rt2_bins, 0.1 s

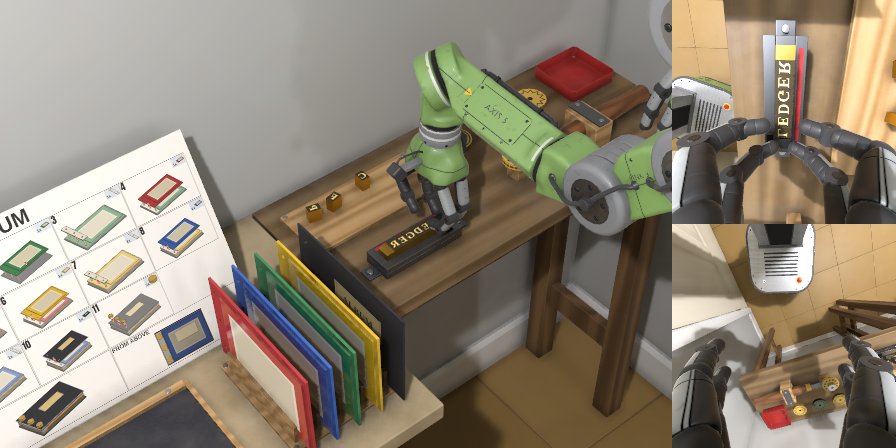R 318 13 241, 0 0 -100, 0 100 0, 126, tips 18 -74 147, 18 74 147, -18 74 147, -18 -74 147. L 453 349 47, -2 7 -100, 95 32 0, 26, tips 18 21 130, 18 -21 130, -18 -13 146, -18 13 146. Base. Camera -685 804 1210, 70 -19 -69, -30 -95 -5

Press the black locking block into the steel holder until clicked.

0 128 128 128 128 128 128 0 128 128 128 128 128 128 128 128 128 128 128 128 128 128 128 128 128 128 170 128 137 134 128 115 136 128 116 125 128 137 125 128 128 128
